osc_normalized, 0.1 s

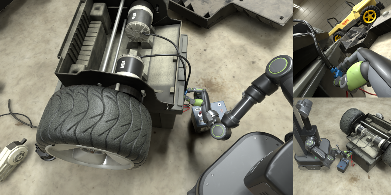R 489 -77 250, 92 39 -12, 39 -92 5, 14, tips 15 29 113, 25 59 112, 7 58 115, -12 48 55, -26 46 51. Camera 172 295 1119, 42 -23 -88, -63 -77 -10

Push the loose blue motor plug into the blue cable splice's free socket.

[0.000, 0.000, 0.000, -0.024, -0.005, 0.001, 1.00, 0.000, 0.000, 0.000, 0.000, 0.000, 0.000, 0.000, 0.000, 0.000, 0.000, 0.000, 0.000, 0.000, 0.000, 0.000]
